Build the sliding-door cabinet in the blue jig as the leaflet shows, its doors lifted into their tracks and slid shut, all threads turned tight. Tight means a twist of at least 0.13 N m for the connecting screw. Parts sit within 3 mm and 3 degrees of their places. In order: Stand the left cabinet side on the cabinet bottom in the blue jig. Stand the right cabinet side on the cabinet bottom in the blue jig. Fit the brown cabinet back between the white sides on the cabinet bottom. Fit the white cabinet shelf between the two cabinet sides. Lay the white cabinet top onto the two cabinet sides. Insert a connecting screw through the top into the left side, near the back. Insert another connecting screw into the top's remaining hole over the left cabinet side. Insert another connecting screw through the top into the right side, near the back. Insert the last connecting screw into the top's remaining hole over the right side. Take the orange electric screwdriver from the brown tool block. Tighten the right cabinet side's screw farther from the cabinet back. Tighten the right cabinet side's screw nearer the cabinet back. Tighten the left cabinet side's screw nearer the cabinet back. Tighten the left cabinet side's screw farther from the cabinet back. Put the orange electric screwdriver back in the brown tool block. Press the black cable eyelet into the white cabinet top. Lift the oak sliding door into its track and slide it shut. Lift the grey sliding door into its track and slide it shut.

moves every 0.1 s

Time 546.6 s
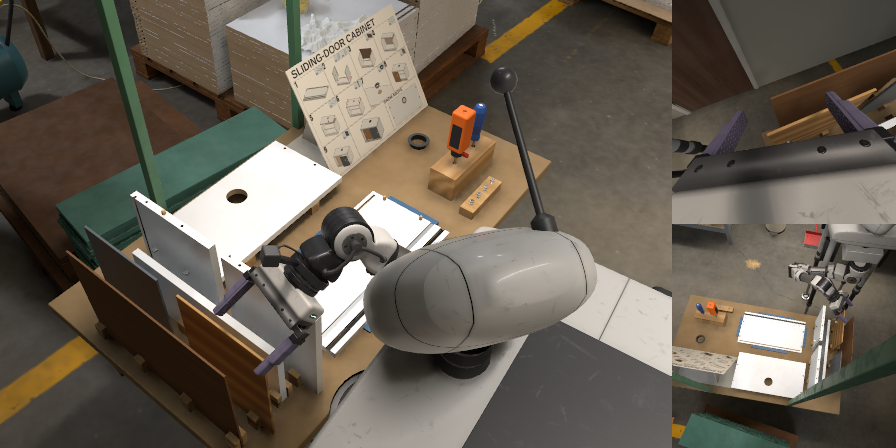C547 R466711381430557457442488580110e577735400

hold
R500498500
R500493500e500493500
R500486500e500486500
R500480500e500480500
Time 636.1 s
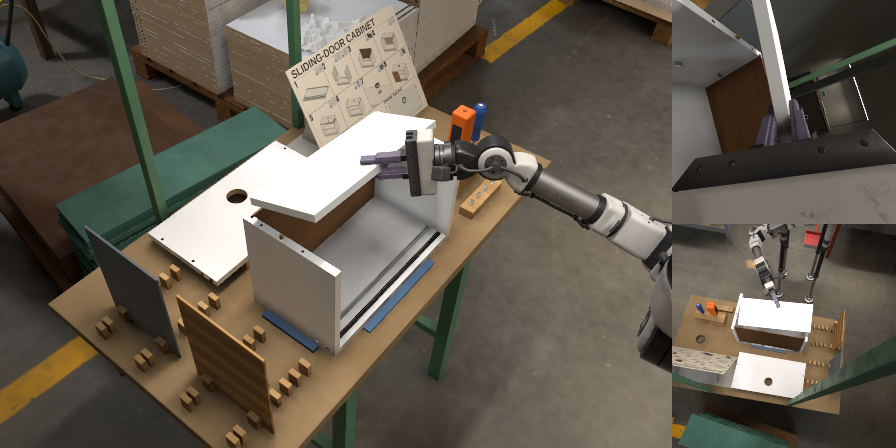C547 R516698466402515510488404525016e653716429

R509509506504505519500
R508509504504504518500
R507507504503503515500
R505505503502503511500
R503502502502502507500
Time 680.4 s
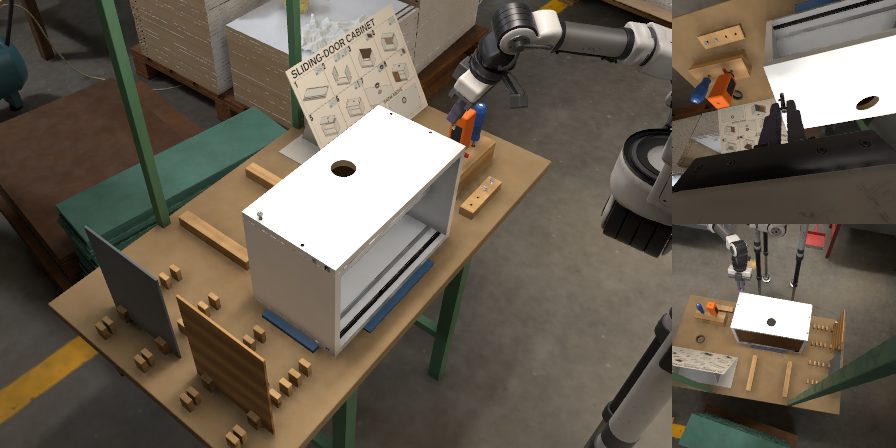C547 R559695497473594521439500421009e663660490

R458503460500496501500
R458502460500496500500
R458502460500495500500
R458502460500495501500e445491511
R458502460500496501500e443492508
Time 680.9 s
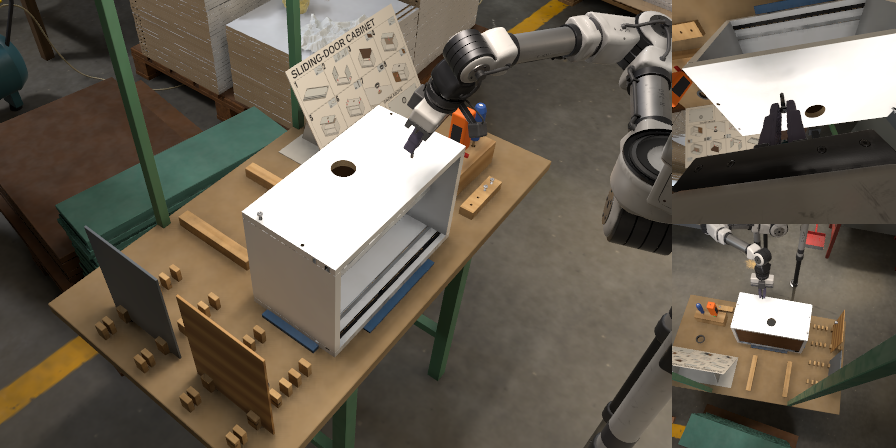C547 R537697477471594519445500416009e638653499

R458503459500496500500
R458502459500495500500
R458502459500495501500
R458502460499496501500
R458503460499496500500
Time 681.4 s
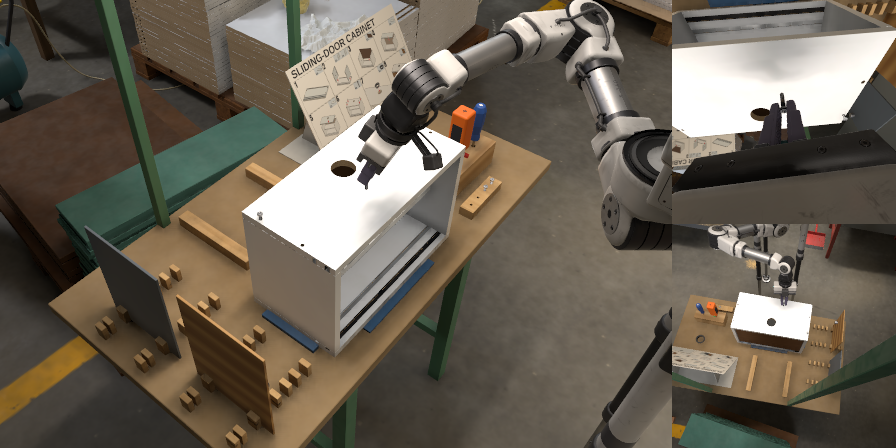C547 R515698456469594516452499412009e607648499

R458502460500495500500
R458502460500495501500
R460502461500496501500
R466503466500497501500
R472505473500497501500e466506484
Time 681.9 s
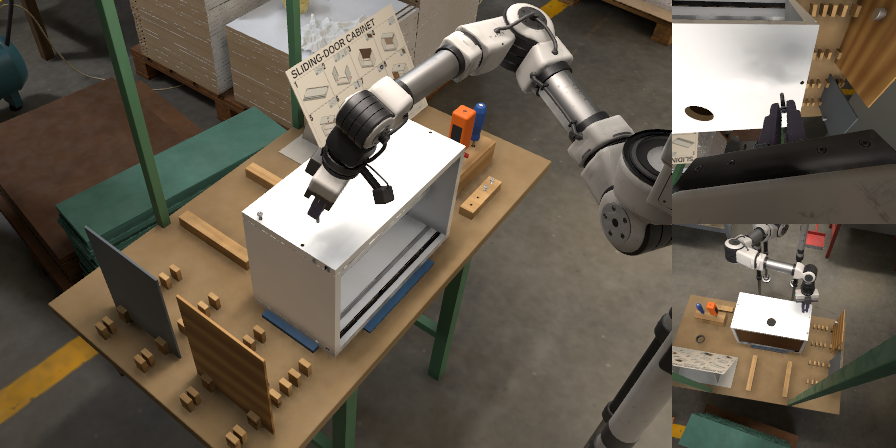C547 R494700437468594514458499409009e580646490

R480509482e477507489
R487513489500499500500e484508493
R493509495e492504496
hold
hold
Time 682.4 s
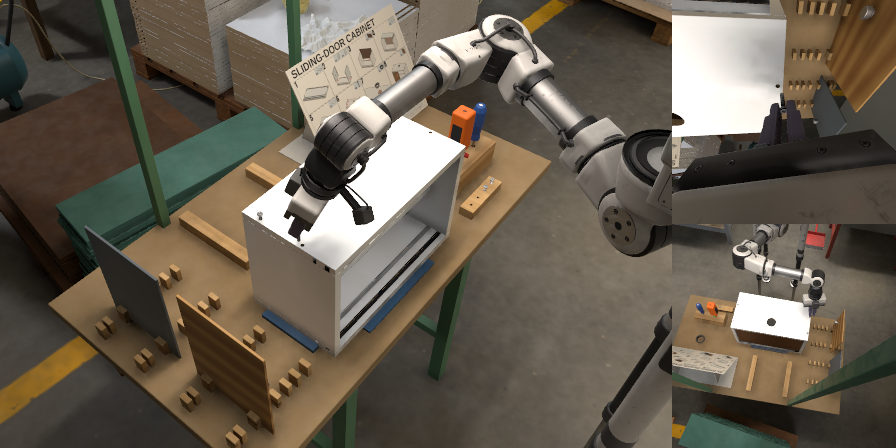C547 R488704432468594514460499408009e572649487

hold
hold
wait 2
R502503501
R503505502500500499500
R503506502
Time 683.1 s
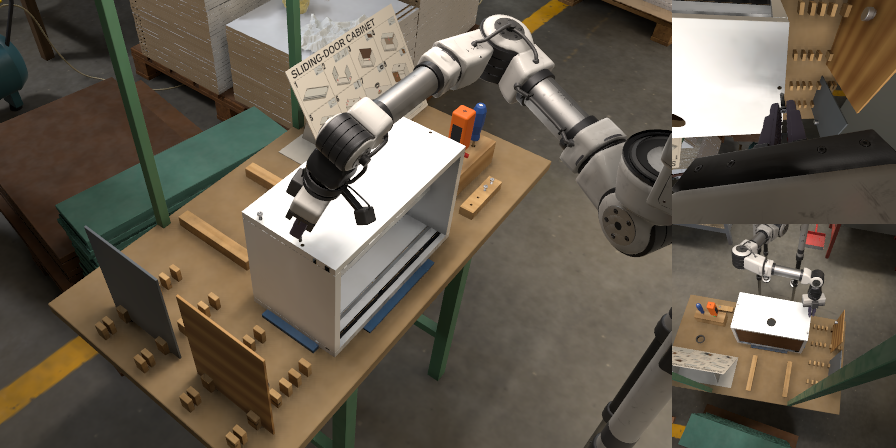C547 R488705432468594513460499408009e573649487

R502505501
R501506500
R500506500
R500506500
R500506500
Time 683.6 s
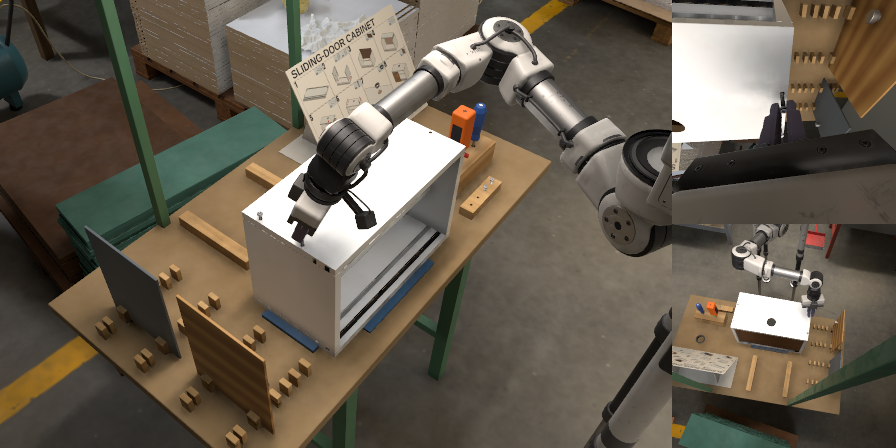C547 R489707432468594513460500408009e573651487

hold
R500502500
hold
hold
R500506500
R500511500500500500515
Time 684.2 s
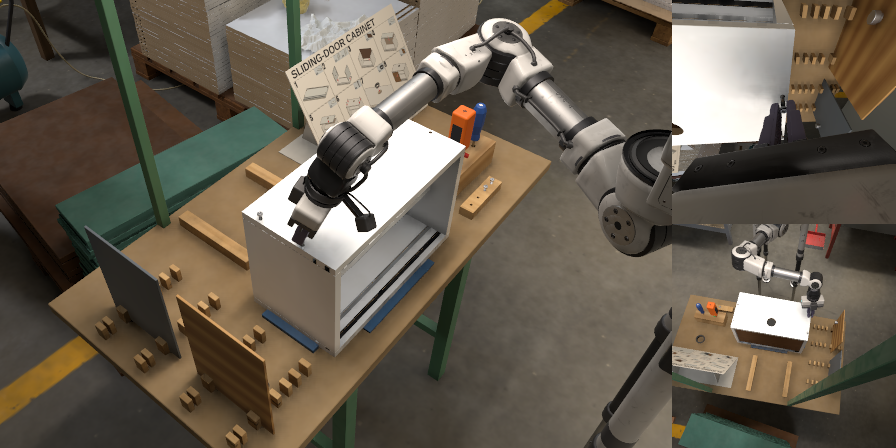C547 R489709432468594513460500408009e573651488

R500509500
hold
hold
hold
R500501500
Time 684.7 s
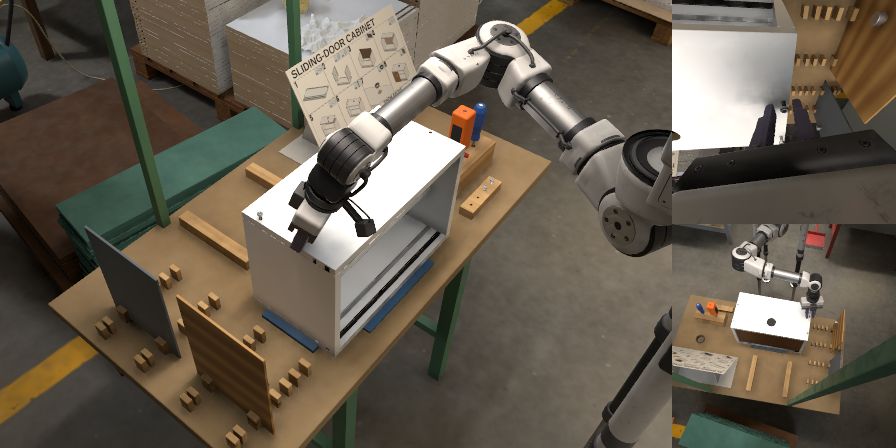C547 R489712432468594513460499408024e573652488

R501498500
R501485500
R504473503
R516473515500502500500
R530482529500504500500
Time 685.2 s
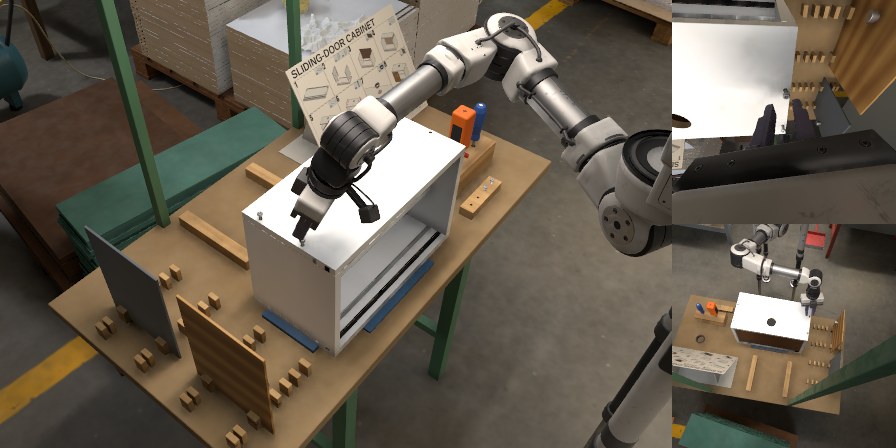C547 R492704434468594514459499409024e576648489

R538492538500505500500
R540497539500505500500
R541499539500505499500e553505520
R542500539500505499500
R542500540500505500500
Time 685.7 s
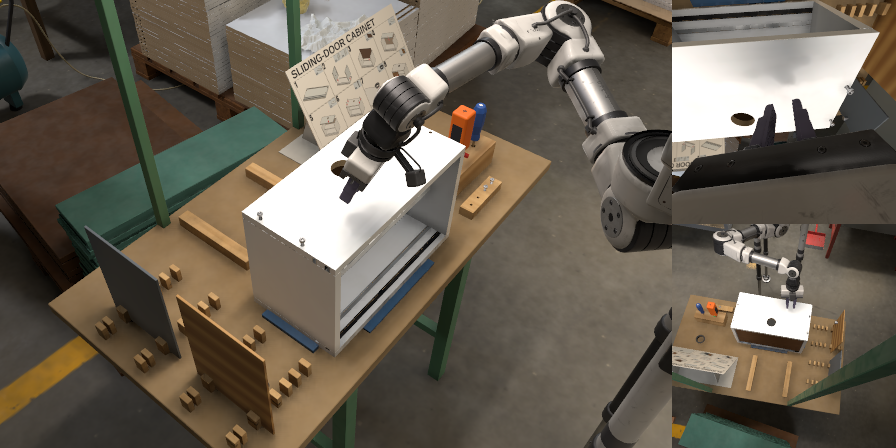C547 R512701454470594516451499413024e603649498

R542500540500505500500
R541499540500506499500
R541499539500506499500
R541499539500505500500
R542500539500505500500
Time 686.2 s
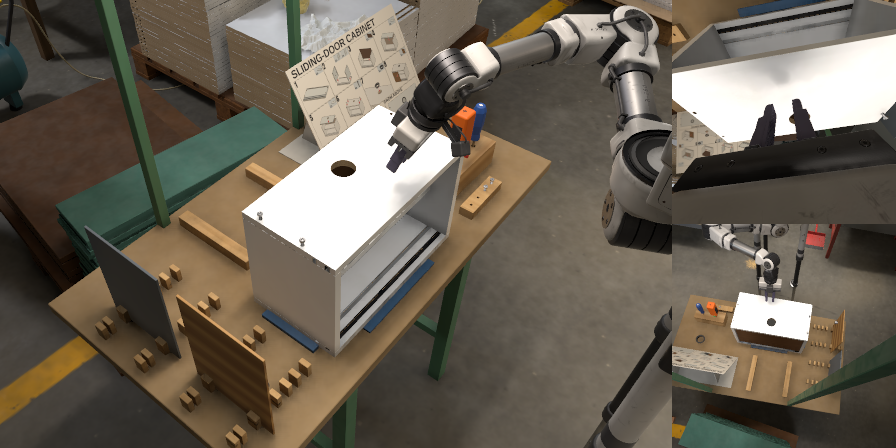C547 R534701473471594519443499418024e634652499

R542500540500505499500
R542500540500505499500
R542499540500505500500
R542499539501506500500
R542499539501506500500
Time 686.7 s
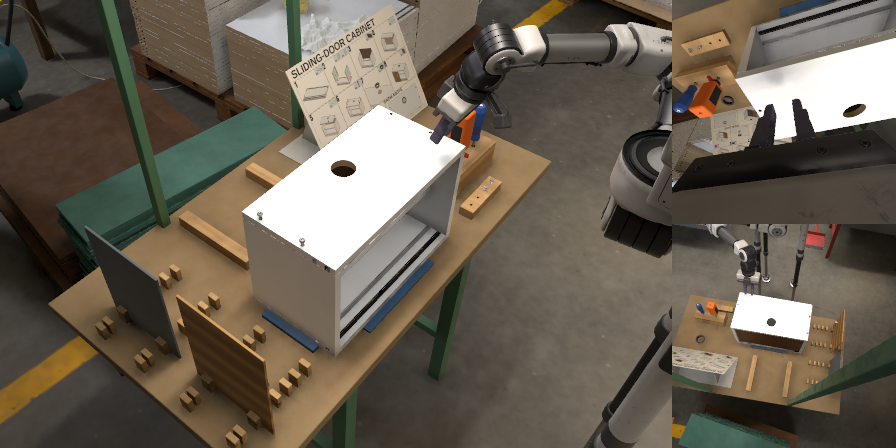C547 R556700493473594521436499423024e661658491

R542500539500505499500
R542500539500505499500
R542500539500505500500
R541501539500505500500e528515480
R541504539500505500500
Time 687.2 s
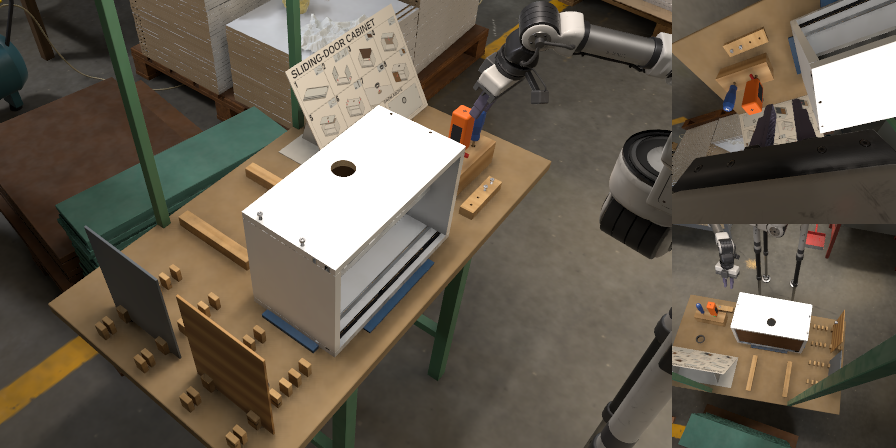C547 R578700513475594524429499429024e679665479

R538514537500505500500
R534525534501505500500
R526538527
R518547521500502499500
R511553514500501499500
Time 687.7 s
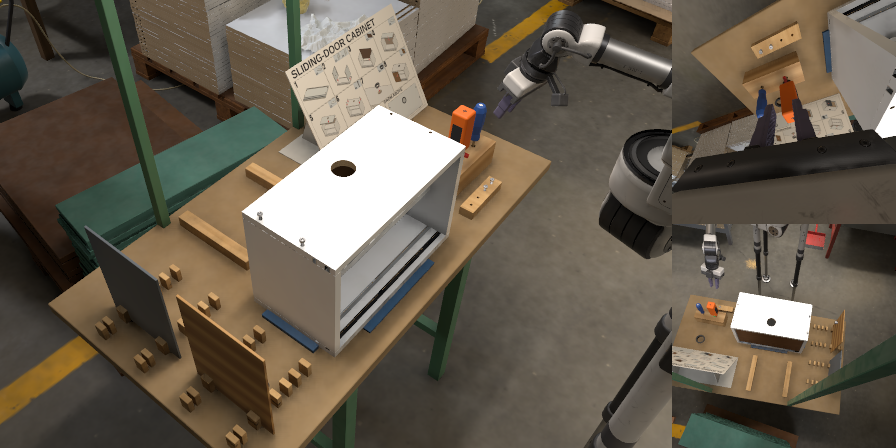C547 R594715528476594525425499434024e687675472

R506555510
R504556507
R503556506e499530495
R501557505e496532496
R499557504e495531496
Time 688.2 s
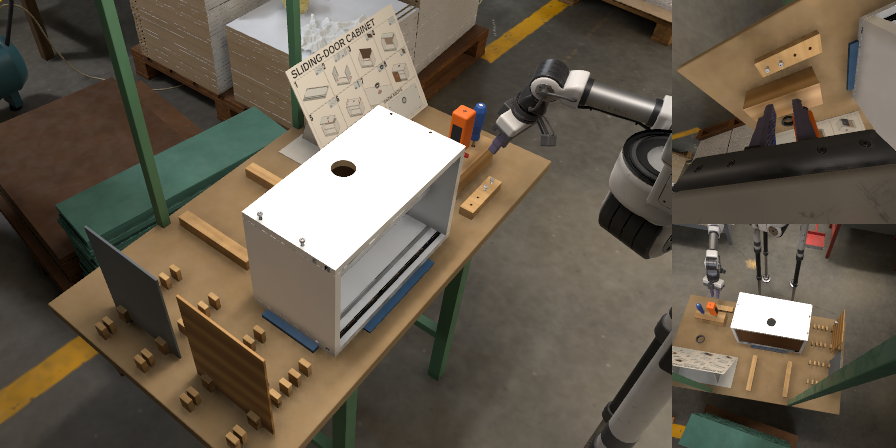C547 R596744532477594525425499434024e686690470

R497554502
R498550502
R498540501
R499529501
R500515500e498509498
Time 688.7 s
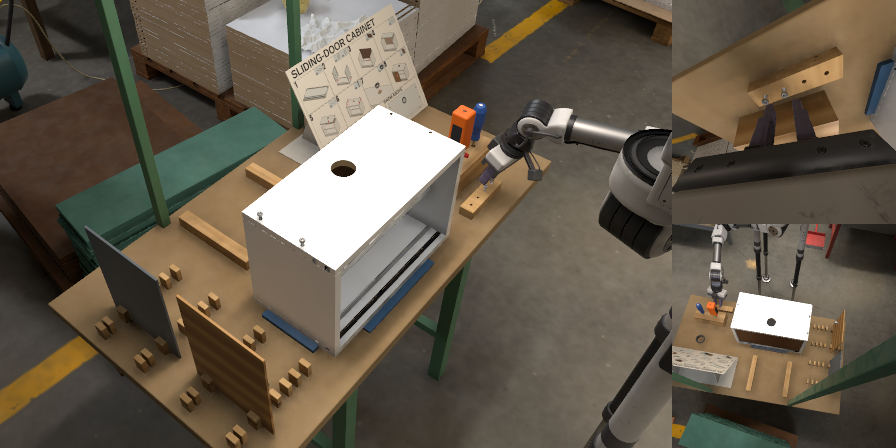C547 R594767533477594525425499434024e684701469

Re499506498
R501500500
hold
hold
R498504499
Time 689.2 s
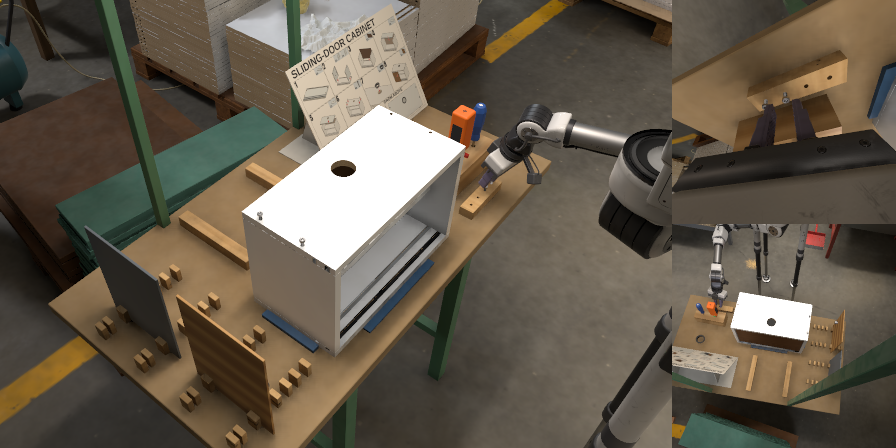C547 R595768533477594526425499434024e683702468

R497508498
R498511498
R500511500
R500507500
hold
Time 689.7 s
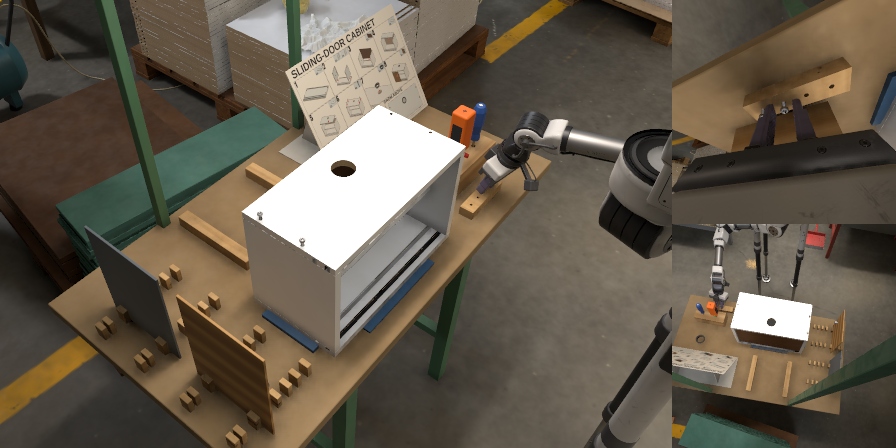C547 R594773532477594526425499434024e682704468

hold
R500500500500500500476
hold
hold
hold
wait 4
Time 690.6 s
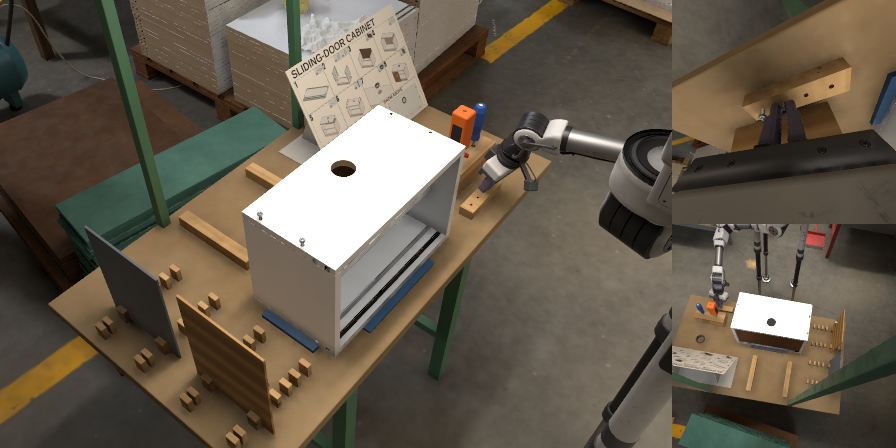C547 R594773532477594526425499434009e682704468

R500490500
R500478500
R500468499e505486502
R501463498e505485502
R501454497e506480502
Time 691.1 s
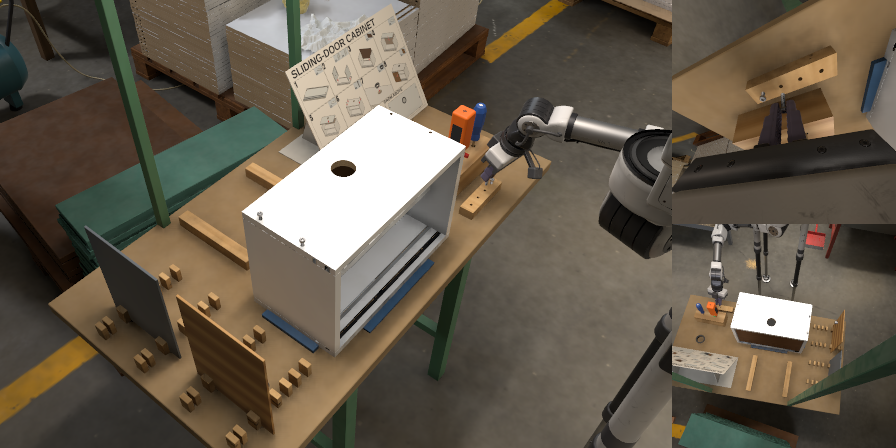C547 R594761532477594526425499434009e684699469

R501447497e507474503
R500443496e506471504
R498443495500501500500e502472506
R495442494500502500500
R493443493500502500500
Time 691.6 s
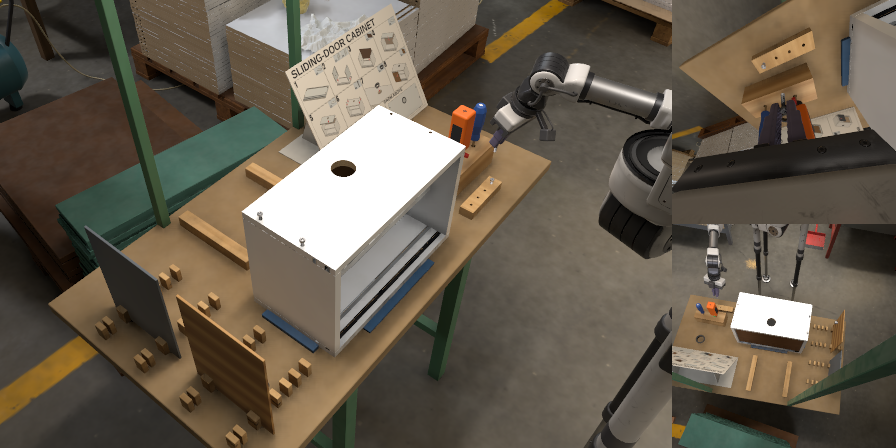C547 R593733530477594526424500435009e686685471

R491444492500503500500
R490444491500503500500
R486445491500504500500
R482447492500504501500e484471514
R470457494499504501500e475476521
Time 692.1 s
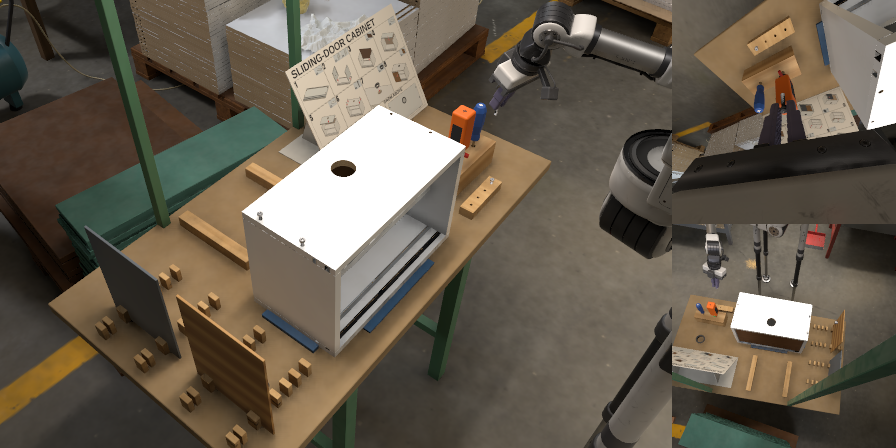C547 R587704526479594528420500440009e682668477

R458469496499504500500
R448485500500503500500
R444497502501503500500
R443504503
R442505504500502501500
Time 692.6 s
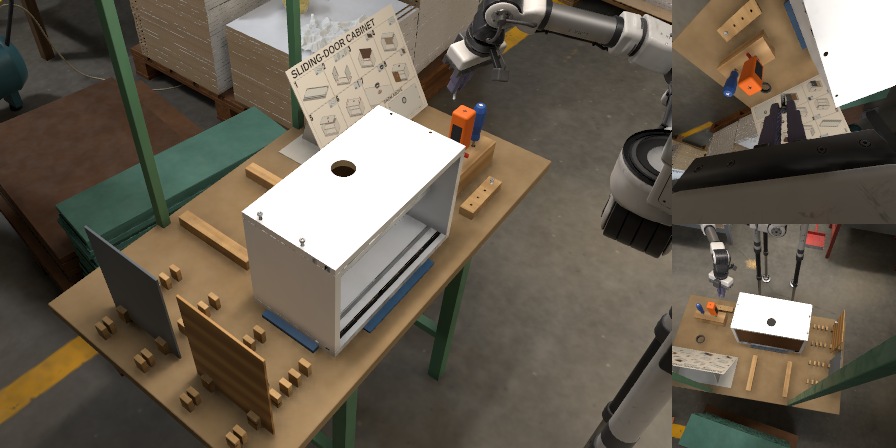C547 R562697526481594529417500445009e661659492

R442506504500502501500
R444506503500503501500
R452506502
R463507501501501500500
R475510498501501500500
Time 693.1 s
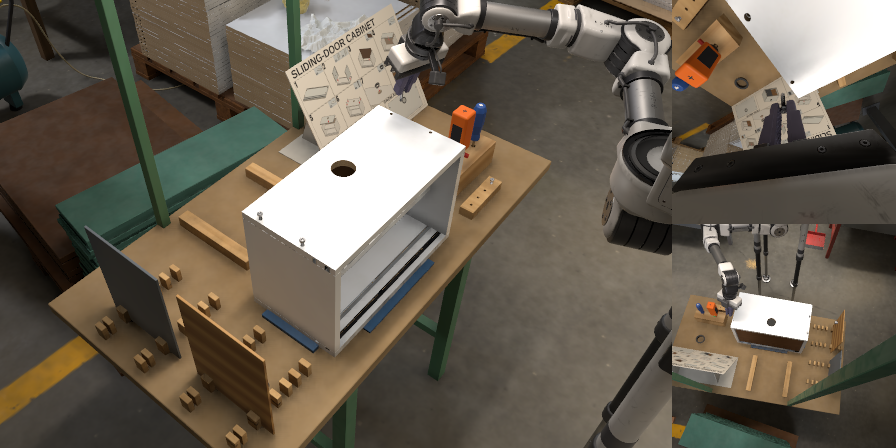C547 R536700528481594529415499448009e637657500

R484513495
R492510496
R498504498
hold
hold
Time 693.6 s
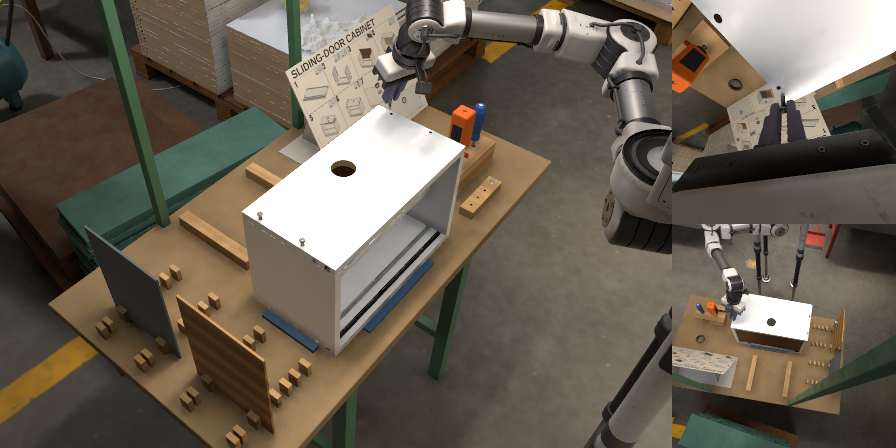C547 R532704526481594530414499448009e633659501

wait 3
R501502501
R503505501
R503506501499500499500
R503506501
R501505500
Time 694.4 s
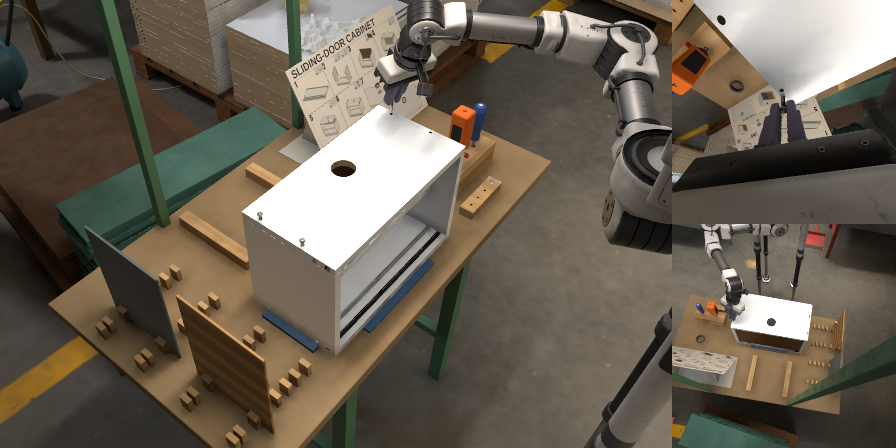C547 R533705527482594529414500448009e633659501

R501506500
R500506500
R500507500
hold
hold
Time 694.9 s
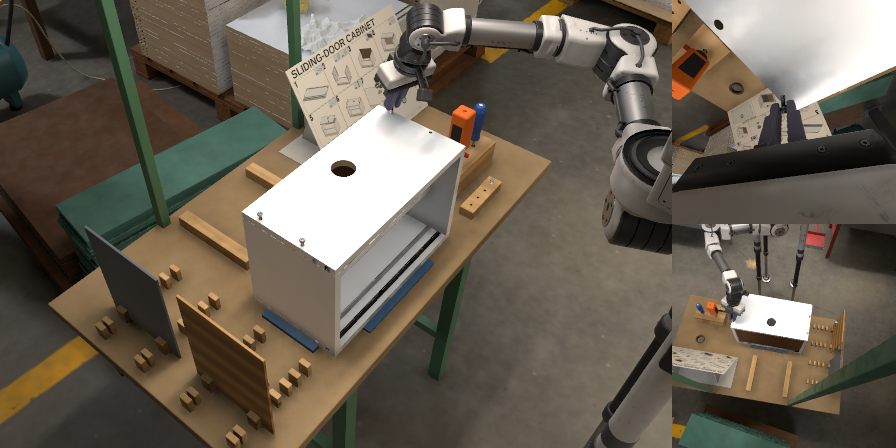C547 R533708527482594529414500448009e634661501

hold
R500506500
R500511500500500500515e501509501
R500510500
hold
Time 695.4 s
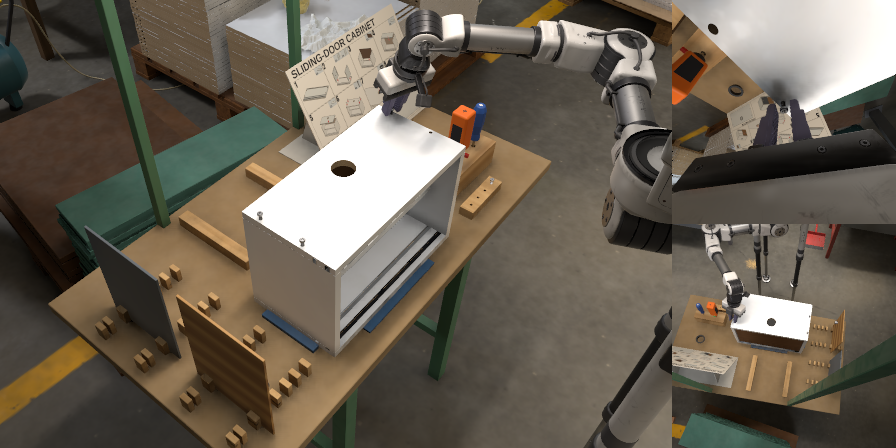C547 R533712527482594529414500448024e634663501

hold
R500497500
R501486500
R504474501
R520473502500498500500
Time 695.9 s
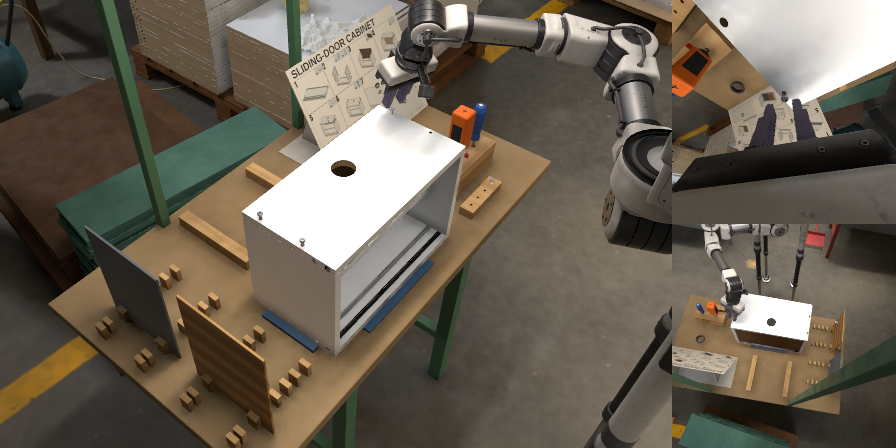C547 R534705527482594529415500448024e634661501

R538481504500497500500
R551491506500496500500
R554496507500496500500
R554499506500496500500
R554499506500496500500
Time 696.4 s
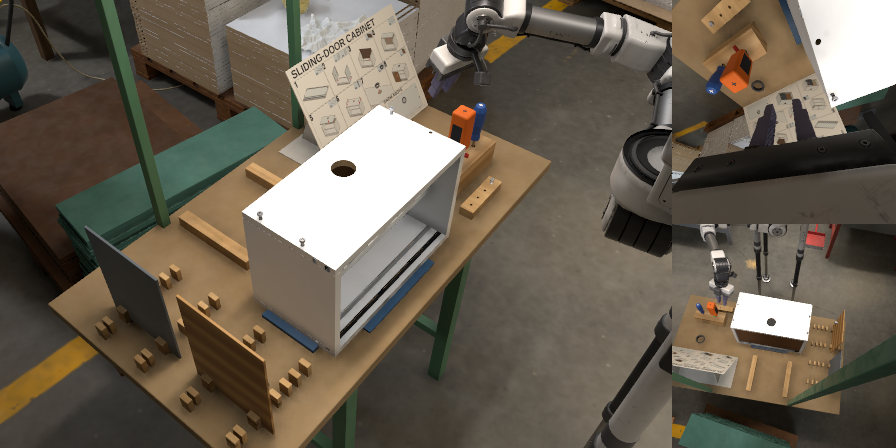C547 R560701529480594528418499442024e657660494

R555499506500496500500e546512477
R555499506500496500500
R554502506500496500500
R553506507500496499500
R549517508499496499500
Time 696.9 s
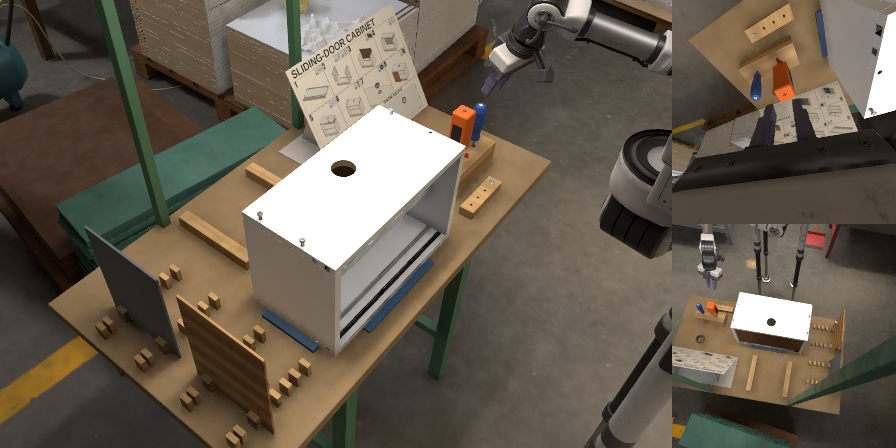C547 R588702532478594527423500436024e679667479

R542529509499497499500
R530542509500498500500
R519549508
R510553508
R506554508
